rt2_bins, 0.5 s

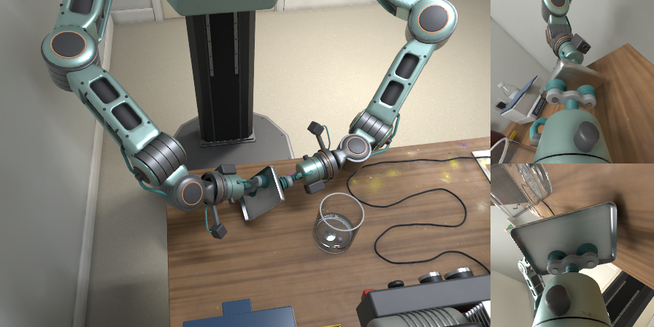R 586 13 71, -27 83 -48, -16 -53 -83, 0. L 600 46 87, 27 -96 -7, -59 -11 -80, 40. Camera 1059 -88 790, -60 9 -80, 14 99 0

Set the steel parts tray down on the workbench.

0 122 142 115 65 107 138 255 122 156 116 153 186 131 0
